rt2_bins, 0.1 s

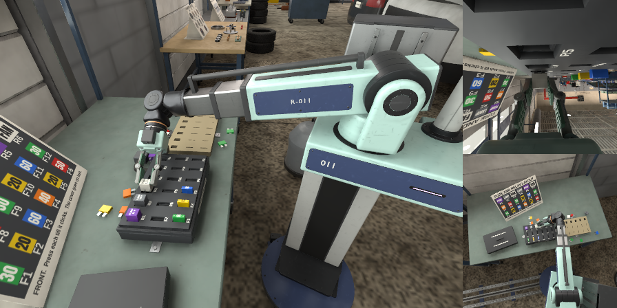R 336 -494 90, 78 32 -54, -38 92 0, 27. Base. Camera 646 -88 537, -71 -35 -62, -44 90 0

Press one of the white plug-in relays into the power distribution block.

0 128 128 124 128 130 128 210 128 128 128
